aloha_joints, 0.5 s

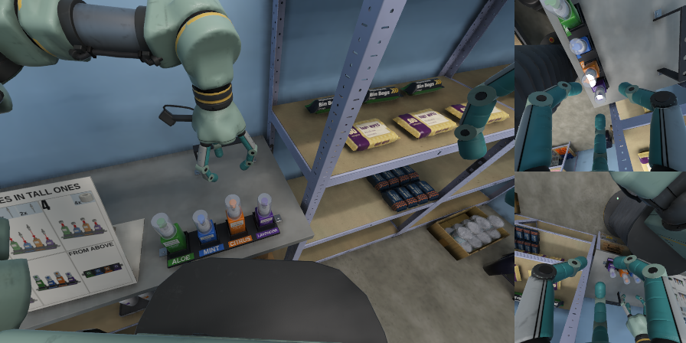R joints -30 130 89 124 -79 130 119, 228 -221 1314, 0 0 -100, -8 100 0, 45, tips 0 -31 147, 26 15 146, -26 15 146. L joints 114 27 -97 116 -101 102 84, 400 82 1122, 0 0 -100, 87 49 0, 62, tips 0 39 147, 33 -20 147, -34 -19 147. Torso joints 414. Base. Camera 103 2 1446, 65 2 -76, 4 -100 0
[1.998, 0.476, -1.697, 2.026, -1.758, 1.782, 1.467, 0.43, 0.000, 0.039, 0.147, 0.033, -0.020, 0.147, -0.034, -0.019, 0.147, -0.515, 2.266, 1.556, 2.169, -1.374, 2.273, 2.084, 0.32, 0.000, -0.031, 0.147, 0.026, 0.015, 0.146, -0.026, 0.015, 0.146, 0.414, 0.000, 0.000, 0.000]

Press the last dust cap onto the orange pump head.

done
